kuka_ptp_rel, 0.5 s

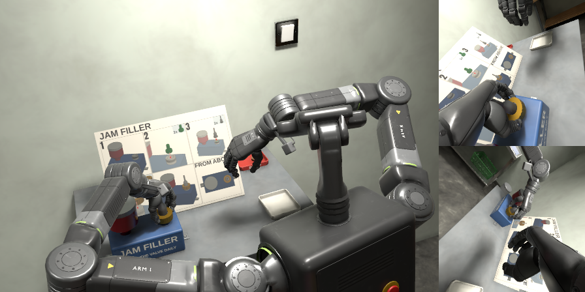R joints 129 34 -91 115 97 -59 8, 441 -8 193, 28 -9 -96, 28 96 0, 32, tips 15 23 124, 21 71 126, 4 71 125, -13 71 122, -28 73 109. L joints 127 64 -109 107 113 -56 -18, 495 231 108, 0 0 -100, -56 83 0, 44, tips 15 -18 124, 24 -77 125, 5 -77 125, -10 -42 56, -22 -41 51. Torso joints 173. Base. Camera -511 521 955, 77 -37 -53, -47 -88 -7

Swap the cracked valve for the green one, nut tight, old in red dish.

R: PTP_REL {A1 0.04, A2 0.02, A3 0.02, A4 0.06, A5 0.00, A6 -0.01, A7 0.06}
R: GRIP(32.8)
L: PTP_REL {A1 -6.12, A2 -3.55, A3 5.74, A4 -8.92, A5 11.72, A6 -9.60, A7 -25.73}
L: GRIP(29.0)
L: SET_thumb({thumb_x -0.9, thumb_y 1.2, thumb_z 0.8})
